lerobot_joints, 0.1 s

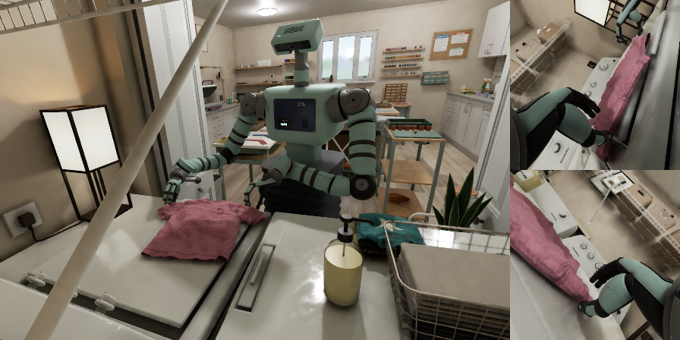R joints 7 29 3 95 91 -42 -49, 524 -295 42, 61 24 -75, 61 47 64, 36, tips 13 15 104, 18 64 106, 3 64 105. L joints 31 21 -73 118 -5 -101 92, 386 -10 44, 60 6 -80, -76 34 -55, 35, tips 13 -16 104, 18 -63 105, 4 -64 105. Torso joints 345. Base. Camera 1015 464 470, -76 -55 -35, -57 82 -6
{"right_j1.pos": 6.7, "right_j2.pos": 29.0, "right_j3.pos": 3.5, "right_j4.pos": 95.1, "right_j5.pos": 90.7, "right_j6.pos": -41.7, "right_j7.pos": -49.1, "right_grip.pos": 45, "right_thumb_x.pos": 12.9, "right_thumb_y.pos": 15.1, "right_thumb_z.pos": 104.4, "right_index_x.pos": 17.9, "right_index_y.pos": 63.7, "right_index_z.pos": 105.6, "right_middle_x.pos": 3.1, "right_middle_y.pos": 63.7, "right_middle_z.pos": 105.2, "left_j1.pos": 31.3, "left_j2.pos": 21.4, "left_j3.pos": -73.0, "left_j4.pos": 118.1, "left_j5.pos": -5.1, "left_j6.pos": -101.1, "left_j7.pos": 91.8, "left_grip.pos": 44, "left_thumb_x.pos": 13.0, "left_thumb_y.pos": -15.6, "left_thumb_z.pos": 104.4, "left_index_x.pos": 18.0, "left_index_y.pos": -63.3, "left_index_z.pos": 105.1, "left_middle_x.pos": 3.6, "left_middle_y.pos": -63.6, "left_middle_z.pos": 105.3, "t1.pos": 344.5, "forward.pos": 0.0, "left.pos": 0.0, "turn_left.pos": 0.0}

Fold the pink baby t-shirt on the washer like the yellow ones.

{"right_j1.pos": 6.5, "right_j2.pos": 29.2, "right_j3.pos": 3.6, "right_j4.pos": 95.4, "right_j5.pos": 91.0, "right_j6.pos": -41.8, "right_j7.pos": -48.9, "right_grip.pos": 45, "right_thumb_x.pos": 12.8, "right_thumb_y.pos": 14.9, "right_thumb_z.pos": 104.4, "right_index_x.pos": 18.0, "right_index_y.pos": 63.7, "right_index_z.pos": 105.7, "right_middle_x.pos": 3.5, "right_middle_y.pos": 64.2, "right_middle_z.pos": 105.4, "left_j1.pos": 31.0, "left_j2.pos": 21.3, "left_j3.pos": -73.1, "left_j4.pos": 118.4, "left_j5.pos": -5.2, "left_j6.pos": -101.5, "left_j7.pos": 91.6, "left_grip.pos": 44, "left_thumb_x.pos": 12.9, "left_thumb_y.pos": -15.7, "left_thumb_z.pos": 104.4, "left_index_x.pos": 18.1, "left_index_y.pos": -63.4, "left_index_z.pos": 105.0, "left_middle_x.pos": 3.4, "left_middle_y.pos": -62.9, "left_middle_z.pos": 105.8, "t1.pos": 344.5, "forward.pos": 0.0, "left.pos": 0.0, "turn_left.pos": 0.0}
